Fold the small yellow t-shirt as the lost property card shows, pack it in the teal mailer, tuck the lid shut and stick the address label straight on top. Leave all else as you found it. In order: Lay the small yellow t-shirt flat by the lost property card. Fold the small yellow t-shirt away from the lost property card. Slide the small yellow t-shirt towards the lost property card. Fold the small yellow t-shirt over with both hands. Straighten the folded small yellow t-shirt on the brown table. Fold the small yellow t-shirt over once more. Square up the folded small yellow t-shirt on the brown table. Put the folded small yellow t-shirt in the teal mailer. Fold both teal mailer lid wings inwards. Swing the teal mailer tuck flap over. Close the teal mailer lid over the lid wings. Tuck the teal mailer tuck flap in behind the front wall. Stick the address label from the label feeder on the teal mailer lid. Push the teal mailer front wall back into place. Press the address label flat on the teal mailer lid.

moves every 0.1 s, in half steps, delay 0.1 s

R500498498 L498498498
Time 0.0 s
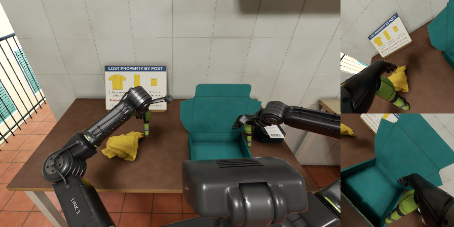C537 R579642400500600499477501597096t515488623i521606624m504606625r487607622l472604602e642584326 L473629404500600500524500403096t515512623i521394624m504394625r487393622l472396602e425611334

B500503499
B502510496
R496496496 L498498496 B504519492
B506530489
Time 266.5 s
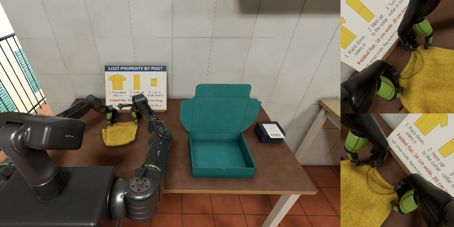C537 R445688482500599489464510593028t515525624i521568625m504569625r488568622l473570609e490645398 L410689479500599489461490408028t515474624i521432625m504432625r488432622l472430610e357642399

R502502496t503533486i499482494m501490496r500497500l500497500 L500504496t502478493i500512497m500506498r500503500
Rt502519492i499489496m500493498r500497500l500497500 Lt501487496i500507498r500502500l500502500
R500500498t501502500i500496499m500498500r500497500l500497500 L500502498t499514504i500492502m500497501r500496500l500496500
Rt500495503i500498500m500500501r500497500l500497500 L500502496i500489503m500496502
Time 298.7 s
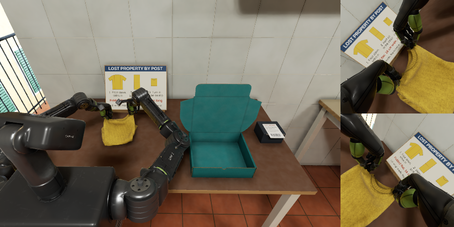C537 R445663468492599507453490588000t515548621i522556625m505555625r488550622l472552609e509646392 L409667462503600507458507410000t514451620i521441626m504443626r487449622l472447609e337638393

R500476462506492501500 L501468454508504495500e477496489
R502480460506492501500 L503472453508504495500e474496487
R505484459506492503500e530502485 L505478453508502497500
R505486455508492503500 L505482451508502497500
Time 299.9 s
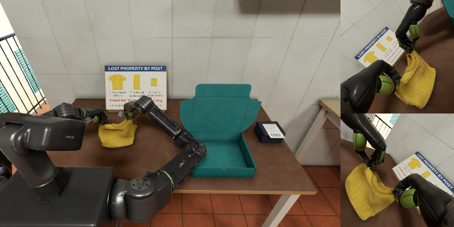C537 R446655447486597520441475577000t515548621i522556625m505555625r488550622l472552609e525649383 L413657438511597521454524415000t514451620i521441626m504443626r487449622l472447609e325638386

hold
hold
hold
hold
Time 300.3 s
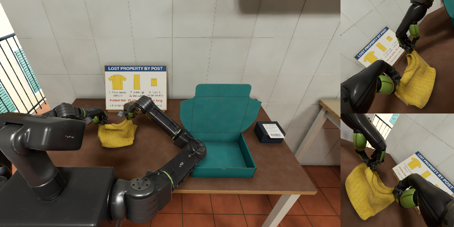C537 R446655447486597520441476577000t515548621i522556625m505555625r488550622l472552609e525649383 L412657438511597521454524415000t514451620i521441626m504443626r487449622l472447609e325638386

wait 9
R500498500 L500498500
R500498502 L500498502 B498500500
R501498506 L501498506 B496500500
R501496508 L499496506 B495500500
R499496510 L499496510 B493500500
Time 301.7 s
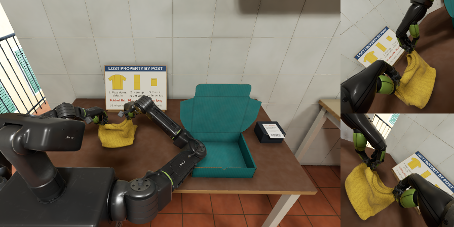C537 R447655447486597519441476577000t515548621i522556625m505555625r488550622l472552609e525649382 L412657438511597521454524415000t514451620i521441626m504443626r487449622l472447609e325638386

R498498514 L500498514 B492500500
R500498516 L500498516 B490500500
R500498520500500502500 L500498520 B489500500
R500498522 L500498522 B488500500
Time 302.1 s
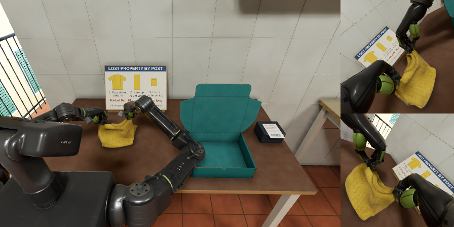C537 R446655447486597519441476577000t515548621i522556625m505555625r488550622l472552609e523649380 L412657438511597521454524415000t514451620i521441626m504443626r487449622l472447609e326638383

R501496524 L501496524 B487500500
R499498526 L501496526 B486500499
R499498526 L501496526 B485500499
R501498528 L499498528 B485500500
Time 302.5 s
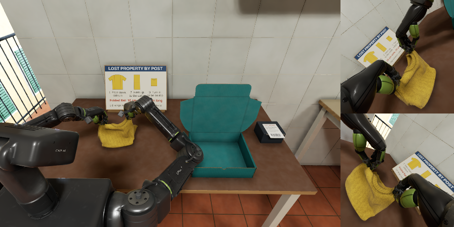C537 R446655447485597519442476577000t515548621i522556625m505555625r488550622l472552609e521648376 L413657438511597521454524415000t514451620i521441626m504443626r487449622l472447609e328638379

R499496528 L499498530 B484500500
R499498530 L500498532 B484500500
R500498532 L499498530 B483500500
R500498532 L499496530 B483500500
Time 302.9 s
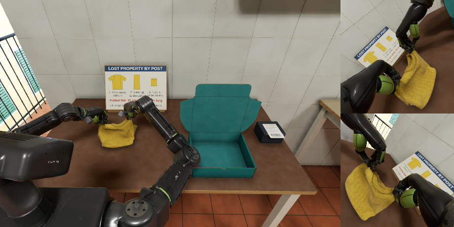C537 R446655447485597519442476577000t515548621i522556625m505555625r488550622l472552609e517647372 L412657438511597521453524415000t514451620i521441626m504443626r487449622l472447609e330638373

R501496530 L499496530e511492507 B483500499
R499496530 L501496530 B484500499
R499498530 L501498530 B484500500
R499498528 L501498528 B484500500
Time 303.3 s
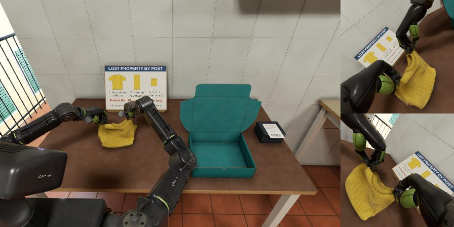C537 R446655447485597519442476577000t515548621i522556625m505555625r488550622l472552609e513646367 L413656438511597521453524415000t514451620i521441626m504443626r487449622l472447609e333636368

R501498526 L499498526 B485500500
R501496524 L501496524 B486500500
R501498524 L499498524 B487500500
R498498522 L500498522 B488500500
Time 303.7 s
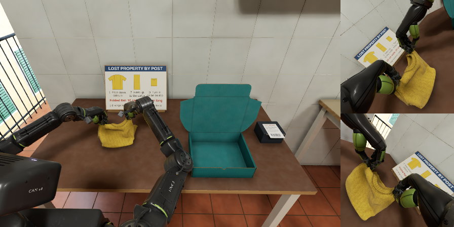C537 R446655447485597519442476577000t515548621i522556625m505555625r488550622l472552609e508644363 L412657438511597521453524415000t514451620i521441626m504443626r487449622l472447609e336636363

R500498520 L500498520 B489500500
R500498516 L500496516 B491500500
R500498514 L500496514 B492500500
R499498512 L499498512 B493500500
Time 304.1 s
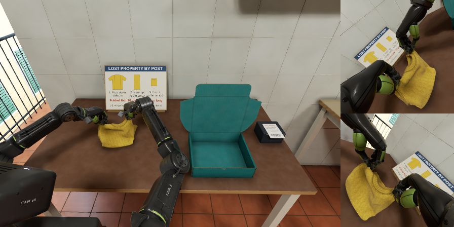C537 R446655447485597519442475577000t515548621i522556625m505555625r488550622l472552609e505642360 L412656438511597521453524415000t514451620i521441626m504443626r487449622l472447609e339636360

R501496508 L499498508 B495500499
R500496502 L500496504 B497500499
R500498502 B498500500
hold
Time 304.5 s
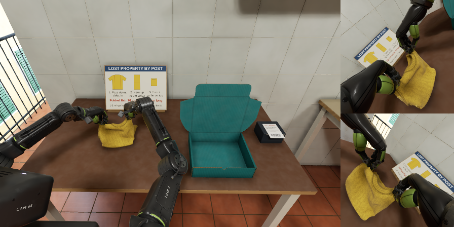C537 R446655447485597520442475577000t515548621i522556625m505555625r488550622l472552609e503641358 L412657438511597521453524415000t514451620i521441626m504443626r487449622l472447609e341636358

hold
R500496496
hold
R502498496500498500500
hold
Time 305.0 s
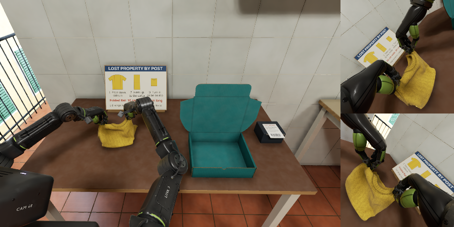C537 R446655447485597520442475577000t515548621i522556625m505555625r488550622l472552609e503641358 L412657438511597521453524415000t514451620i521441626m504443626r487449622l472447609e341636358

R500498498
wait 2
L500498498
hold
R501498492 L499498492502500500500
R502498478504502502500 L500498482504500498500
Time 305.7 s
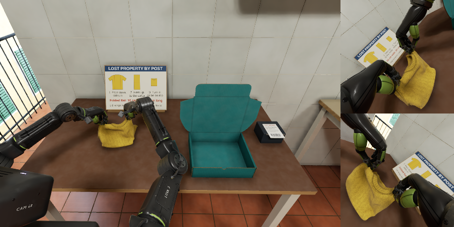C537 R446655447485597519441475577000t515548621i522556625m505555625r488550622l472552609e503641358 L412657438511597521453524415000t514451620i521441626m504443626r487449622l472447609e341636358

R502500466506506503500 L499498470506500495500
R501500454509506505500 L500500460509500495500
R500502446509506507500 L499504454511500495500
R501504439511508509500 L500506450511500493500
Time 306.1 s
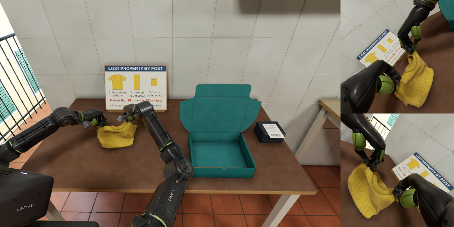C537 R447656441484596524444471578000t515548621i522556625m505555625r488550622l472552609e510646355 L412657433514596525454529416000t514451620i521441626m504443626r487449622l472447609e336638355

R501506439511508509500 L498508448511500493500
R501508441511508507500 L498508448511500493500
R501510441511508507500 L498510450511500493500
R501512441509504507500 L498514450509502495500
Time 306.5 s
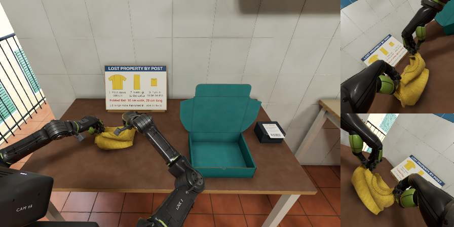C537 R447657429480592533451461578000t515548621i522556625m505555625r488550622l472552609e519654347 L412658422519592534456539419000t514451620i521441626m504443626r487449622l472447609e328644350

R500518442509502505500 L499518452509502495500
R500522444509502505500 L499522452509500495500e475524475
R500526444509502505500 L499528452509500495500
R500530446509502505500e525530457 L499530454509500495500
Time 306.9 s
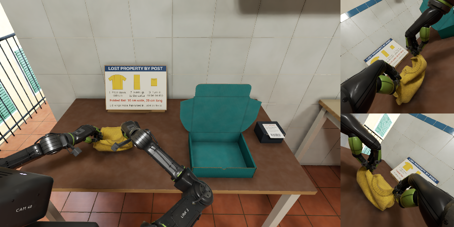C537 R447661416477588540455453576000t515548621i522556625m505555625r488550622l472552609e526662339 L412662412523588541457547423000t514451620i521441626m504443626r487449622l472447609e322649345

R500532448509504505500t506529480i498482490e523530457 L499532456508500495500
R500532450508504503500 L497530458508500495500
R498534450506502503500 L497532458508500495500
R499536452506502503500 L498532460506500497500
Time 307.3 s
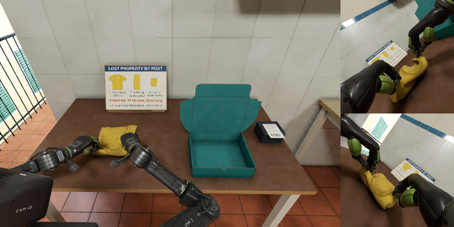C537 R447668406475585547459447574000t515551620i521552624m505557625r488550622l472552609e531669330 L412669403526585547459553426000t514451620i521442625m504443626r487449622l472447609e318657338

R499536456504504504500i498480490 L500534462506500497500
R500534462504502504500 L498532466
R499530470504502502500 L499528472504500498500
R499524476 L500522480
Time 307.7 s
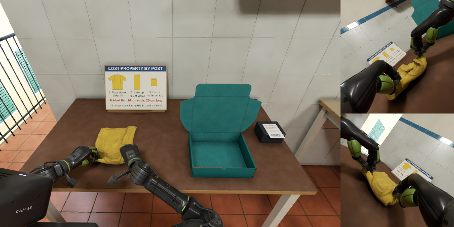C537 R447675396473582551462442572000t515551620i522553624m505557625r488550622l472552609e533675320 L412676395528582550461557428000t514451620i521442625m504442626r487449622l472447609e316663332

R498514482502502500500 L500514486502500500500
hold
R500500498
hold
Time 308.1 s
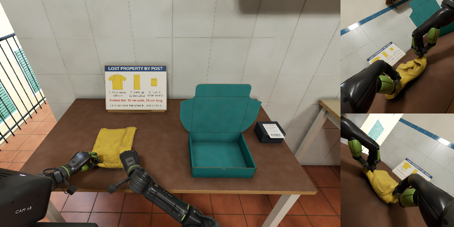C537 R447679393474581552463441572000t515551620i522553625m505557625r488550622l472552609e533679316 L412680392528581552461559429000t514450620i521442625m504442626r487449622l472447609e316666329

hold
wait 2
R500500500
hold
hold
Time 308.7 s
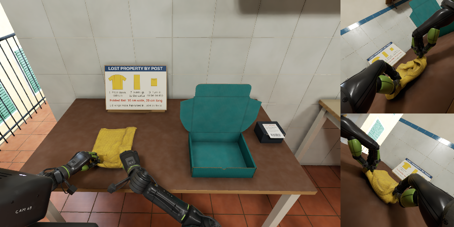C537 R447679393474581552463441572000t515551620i522553625m505557625r488550622l472552609e533679316 L412679392528581551461559429000t514450620i521443625m504442626r487449622l472447609e316666329

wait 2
B497500500
B487500499
B476500499
B475500499
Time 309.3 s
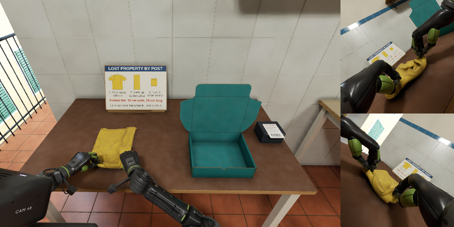C537 R447680392474581552463442572000t515551620i522553625m505557625r488550622l472552609e533679314 L412680391528581551461558429000t514450620i521443625m504442626r487449622l472447609e316666327

B484500500
hold
hold
hold
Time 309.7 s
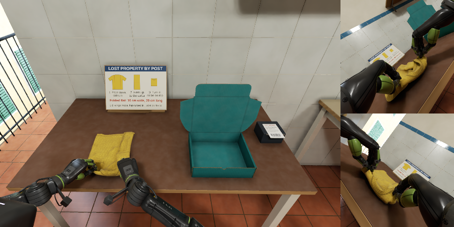C537 R447678382474581553463441572000t515551620i522553625m505557625r488550622l472552609e533679306 L412678381528581552461559430000t514450620i521443625m504442626r487449622l472447609e316666320

hold
hold
hold
hold
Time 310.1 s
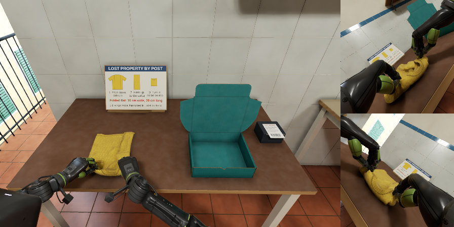C537 R447679385474581552463441572000t515551620i522553625m505557625r488550622l472552609e533679307 L412680383528581551461559429000t514450620i521443625m504442626r487449622l472447609e316666321

hold
R500502498504500504500 L500502498506498497500
R501504494511502505500 L499504494511498495500
R501510490517504508500 L499506492517496490500
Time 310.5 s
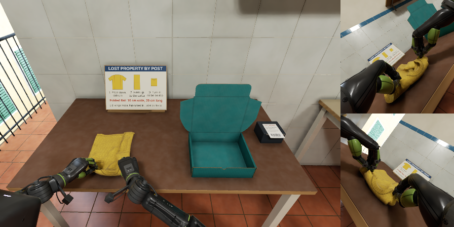C537 R447679384473580553464440571000t515551620i522553625m505557625r488550622l472552609e533679306 L412680383528580553461560430000t514450620i521443625m504442626r487449622l472447609e316667320

R501510488523504511500 L499508492521496488500
R501510490519504510500 L499510492519496490500
R501506492513502505500 L499506494513496492500
L500502498
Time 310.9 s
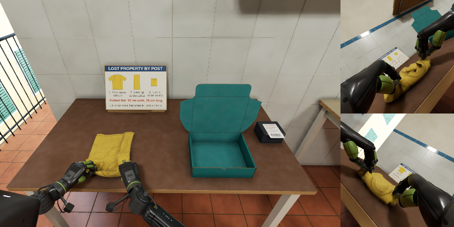C537 R447681383469570564470429563000t515551620i522553625m505557625r488550622l472552609e530686296 L412681382532570563468571438000t514450620i521443625m504442626r487449622l472447609e316675313

R500502500502500502500
hold
hold
R500498498
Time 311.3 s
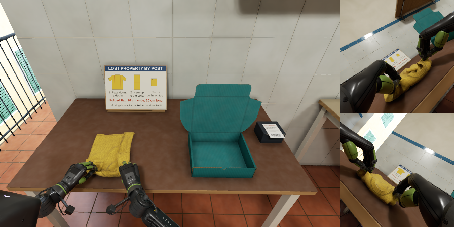C537 R447682382468568566471427562000t515551620i522553625m505557625r488550622l472552609e530688294 L412682382533568565470573439000t514450620i521443625m504442626r487449622l472447609e316676311

L500498498
R500494498504502502500 L500494498504500498500
R500490496508502503500 L500490496510498497500
R499486494513502505500 L499486494513498494500
R501484494517504506500 L499482494517498492500
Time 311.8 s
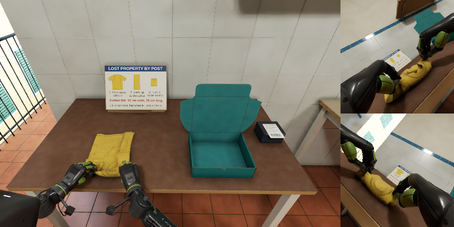C537 R447681382468566568472425560000t515551620i522553625m505557625r488550622l472552609e529689292 L412681382533566567471575441000t513450620i521443625m504442626r487449622l472447609e317677310

R501482494519504508500 L500480496519496490500
R499482494519504508500 L500482496519496490500
R500486496515502506500 L500486496515498492500e505512487
R502492498511502505500 L500490496510498497500e501504494
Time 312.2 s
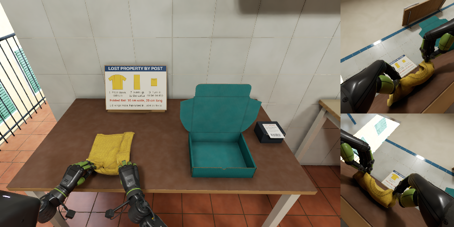C537 R447677381467555577478416550000t515551620i522553625m505557625r488550622l472552609e523695285 L412677381536554576477584451000t513449620i521443625m504442626r487449622l472447609e318682305

R502496498 Le502504496
hold
hold
L500498500
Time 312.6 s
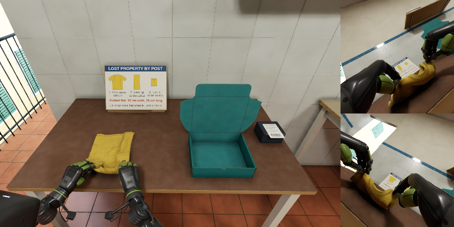C537 R447676381466550580480413546000t515551620i522553625m505557625r488550622l472552609e521697282 L412675381536550579479586454000t513449620i521443625m504442626r487449622l472447609e319683304

hold
R500498500
R498498502 L500498502
hold
R500498500
hold
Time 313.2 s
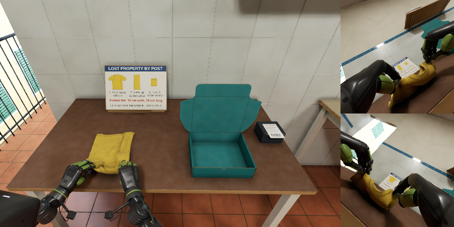C537 R446676381466550580480414546000t515551620i522553625m505557625r488550622l472552609e521697283 L412675381536550579479586454000t513449620i521443625m504442626r487449622l472447609e319683305

hold
R500498500
Rt505525483i498482490m500487494 Lt507474483i499522490m500514493l500499500
R500498498t503511495i498490496m500492497r500503500l500503500 L500498498500502498500t504488494i499514495m500509496r500497500l500497500
Rt501489503i500504500m500501499r500508500l500509500 L500496496t502510503i500501499m500500498r500492500l500494500
R502496496t501482505i500508501m500504500r500511500 Lt502517504i500497500m501497499r500492499l500492500
R502496496t501477505i500509501m500507500r500508499l500509500 L498494496t502522505i500493500m501495499r500491500l500493500
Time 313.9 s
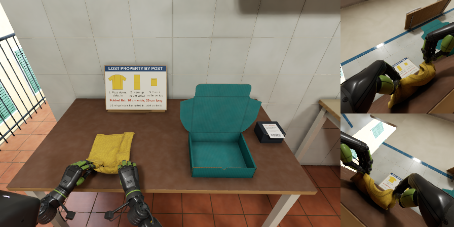C537 R446675381466550580480413546000t514549620i521555625m504558625r488555622l472558609e521697283 L412675381537550578479587455000t513453621i521442625m504441626r487444622l472443609e318683304

R502496496498498498500t501479504m500506500r500507500l500506500 L498494496498500500500t502518503m500495500r500494500l500493500
R502494496496498498500t500490501i500506500m500505500r500506500l500507500 L500494496t500509501i500494500m500495500r500494500l500493500
R502494496496500498500t500497500 L500496496496500502500t500502500
R502494496m500502500r500503500l500504500 L498496496t499500500m500497500r500496500l500496500
